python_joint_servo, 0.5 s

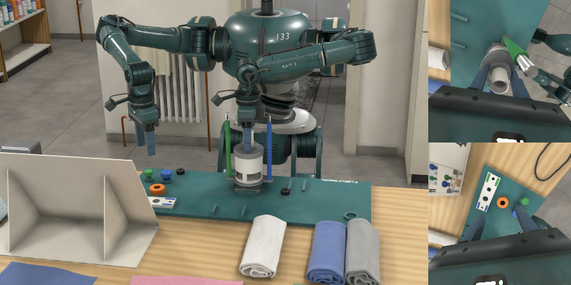R joints 116 44 -120 88 -71 79 -92, 512 -266 165, 0 1 -100, -77 -64 -1, 66. L joints 106 15 -103 95 105 -79 -8, 428 4 154, 0 -1 -100, -100 -9 0, 47. Torso joints 414. Base. Camera 2061 303 886, -89 -22 -40, -22 98 -4
right.servo_j([2.016, 0.773, -2.092, 1.543, -1.244, 1.383, -1.604])
right.gripper.move(0.066)
left.servo_j([1.855, 0.260, -1.806, 1.663, 1.836, -1.386, -0.135])
left.gripper.move(0.047)
torso.move(0.414)
base.move(0.000, 0.000, 0.000)

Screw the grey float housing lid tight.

left.servo_j([1.795, 0.270, -1.734, 1.665, 1.773, -1.451, -1.112])
left.gripper.move(0.061)
